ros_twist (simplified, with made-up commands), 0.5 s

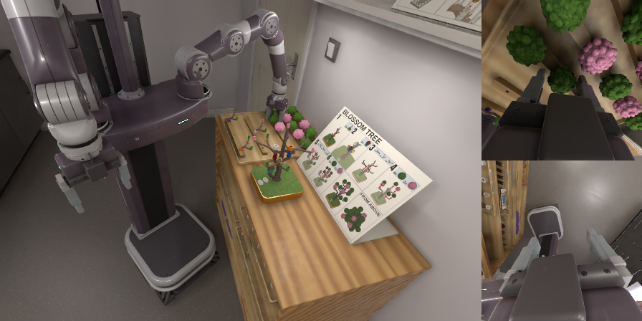R 323 -256 268, 0 0 -100, 0 -100 0, 94. L 136 627 41, 0 0 -100, 99 16 0, 64. Base. Camera 788 -317 701, -52 56 -65, 70 71 6

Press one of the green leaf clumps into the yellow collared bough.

right_twist: {linear: {x: 0.000, y: 0.000, z: 0.000}, angular: {x: 0.00, y: 0.00, z: 0.00}}
right_gripper: {position: 0.094}
left_twist: {linear: {x: 0.001, y: 0.000, z: -0.001}, angular: {x: -0.01, y: 0.00, z: 0.00}}
left_gripper: {position: 0.039}
cmd_vel: {linear: {x: 0.000, y: 0.000}, angular: {z: 0.000}}
